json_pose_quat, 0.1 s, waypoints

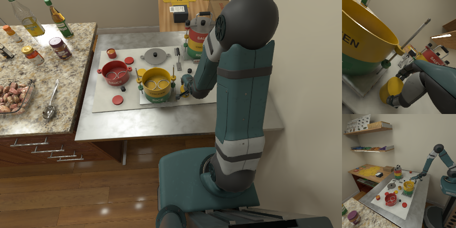R 521 52 64, 17 1 -99, 98 8 17, 53, tips 15 13 125, 24 81 126, 6 82 125. Base. Head -4 62. Camera 4 168 764, 46 -3 -88, -7 -100 0
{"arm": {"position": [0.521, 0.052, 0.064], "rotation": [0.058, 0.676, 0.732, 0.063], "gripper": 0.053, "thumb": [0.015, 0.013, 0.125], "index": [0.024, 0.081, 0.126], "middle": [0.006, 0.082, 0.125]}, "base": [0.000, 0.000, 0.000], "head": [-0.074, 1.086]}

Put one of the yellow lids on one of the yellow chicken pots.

{"arm": {"position": [0.525, 0.054, 0.060], "rotation": [0.003, 0.678, 0.735, 0.004], "gripper": 0.039, "thumb": [0.016, 0.025, 0.123], "index": [0.024, 0.076, 0.125], "middle": [0.006, 0.075, 0.124]}, "head": [-0.061, 1.072]}
